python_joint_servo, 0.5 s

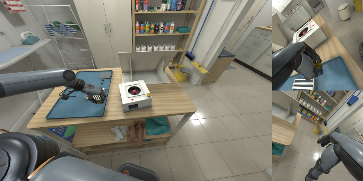R joints 7 81 52 104 -94 112 -172, 380 -418 372, 1 0 -100, 100 0 1, 96, tips 17 -13 122, 29 106 123, 6 107 125, -18 107 121. L joints 97 121 -112 132 123 -43 -49, 409 332 63, 0 0 -100, -51 86 0, 15, tips 16 -30 123, 25 -62 125, 6 -62 124, -13 -42 57. Torso joints 595. Base. Head 15 45. Camera 128 20 512, 68 18 -71, 25 -97 0
right.servo_j([0.121, 1.411, 0.900, 1.807, -1.646, 1.948, -3.005])
right.gripper.move(0.096)
right.move_thumb(0.017, -0.013, 0.122)
right.move_index(0.029, 0.106, 0.123)
right.move_middle(0.006, 0.107, 0.125)
right.move_ring(-0.018, 0.107, 0.121)
left.servo_j([1.696, 2.106, -1.958, 2.310, 2.141, -0.756, -0.859])
left.gripper.move(0.015)
left.move_thumb(0.016, -0.030, 0.123)
left.move_index(0.025, -0.062, 0.125)
left.move_middle(0.006, -0.062, 0.124)
left.move_ring(-0.013, -0.042, 0.057)
torso.move(0.595)
base.move(0.000, 0.000, 0.000)
head.move(0.254, 0.790)

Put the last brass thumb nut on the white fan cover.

right.servo_j([0.121, 1.411, 0.899, 1.806, -1.646, 1.948, -3.005])
right.move_index(0.029, 0.106, 0.124)
left.servo_j([1.649, 2.007, -1.820, 2.393, 1.703, -0.630, -0.038])
left.gripper.move(0.000)
left.move_thumb(0.019, -0.051, 0.116)
left.move_index(0.024, -0.050, 0.121)
left.move_middle(0.006, -0.052, 0.120)
left.move_ring(-0.013, -0.042, 0.058)
